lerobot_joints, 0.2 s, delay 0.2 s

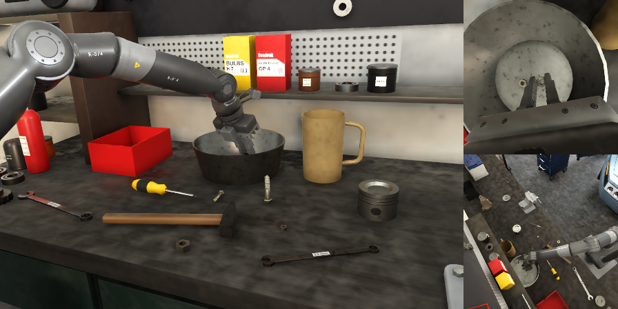R joints -88 51 -27 64 31 43 161, 279 798 935, 12 45 -89, 97 -25 0, 18. Camera 659 -138 1279, -39 86 -33, 92 40 -5
{"j1.pos": -87.7, "j2.pos": 51.2, "j3.pos": -27.2, "j4.pos": 63.7, "j5.pos": 31.2, "j6.pos": 43.2, "j7.pos": 161.1, "grip.pos": 16}

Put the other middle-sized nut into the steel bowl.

{"j1.pos": -87.2, "j2.pos": 55.3, "j3.pos": -26.1, "j4.pos": 61.7, "j5.pos": 32.1, "j6.pos": 40.8, "j7.pos": 161.3, "grip.pos": 0}
